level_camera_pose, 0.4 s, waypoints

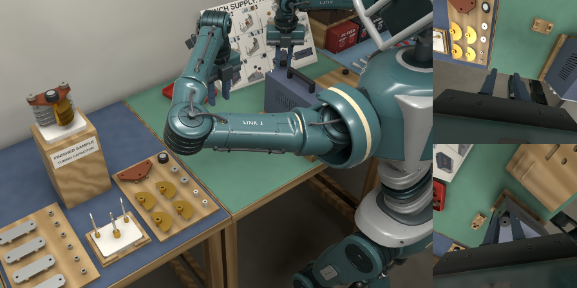R 175 807 1270, 0 100 0, 100 0 -6, 23. L -25 730 991, 0 100 0, 82 0 57, 34. Base. Camera 1001, -3 67 74, 100 4 0
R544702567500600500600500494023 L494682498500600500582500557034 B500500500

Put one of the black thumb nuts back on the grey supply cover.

R544702567500600500585500448018
